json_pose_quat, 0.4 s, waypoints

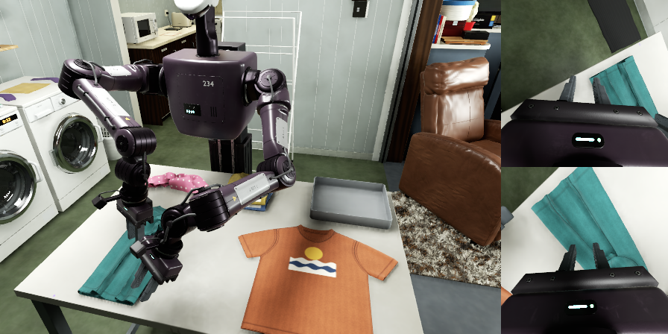R 532 -40 895, 13 -10 -99, -45 -89 3, 32. L 665 63 878, 36 -42 -83, -47 -85 23, 32. Base. Camera 1074 472 1513, -82 -27 -51, -30 95 -1
{"right": {"position": [0.532, -0.040, 0.895], "rotation": [0.034, 0.971, -0.227, 0.073], "gripper": 0.032}, "left": {"position": [0.665, 0.063, 0.878], "rotation": [0.175, 0.934, -0.209, 0.232], "gripper": 0.032}, "base": [0.000, 0.000, 0.000]}

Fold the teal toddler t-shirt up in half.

{"right": {"position": [0.587, -0.087, 0.879], "rotation": [-0.016, 0.909, -0.415, -0.021], "gripper": 0.035}, "left": {"position": [0.661, 0.030, 0.864], "rotation": [0.176, 0.881, -0.396, 0.190], "gripper": 0.035}}
